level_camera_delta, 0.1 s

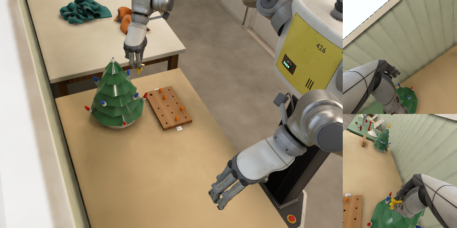R -81 782 942, -1 100 0, -30 0 -95, 4, tips 17 39 134, 26 59 135, 7 60 135, -11 47 60. L 184 617 350, 0 100 0, 91 0 41, 104, tips 9 10 133, 25 -112 135, 6 -113 135, -11 -113 131. Base. Camera 1059, 4 75 66, 100 -6 0

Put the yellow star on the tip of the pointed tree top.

R481470497500482499496t501508498i499496499m500496499r500500500 L500500500500500500500 B500500500
